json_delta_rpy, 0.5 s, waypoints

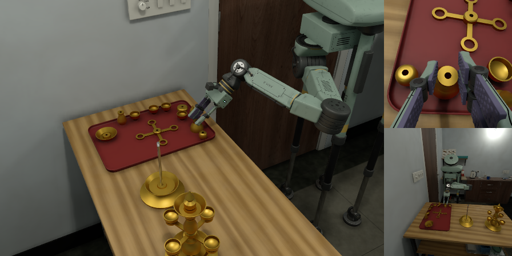R 721 48 57, 74 5 -67, 17 -98 12, 27. Base. Camera 1104 1181 915, -24 -76 -60, -95 32 -2

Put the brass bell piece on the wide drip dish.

{"arm": {"position": {"x": 0.7, "y": 1.7, "z": 25.0}, "rotation": {"roll": 0.0, "pitch": 0.0, "yaw": 0.1}, "grip": 0.11}, "base": {"forward": 0.2, "left": -0.1, "turn_left": 0.0}}
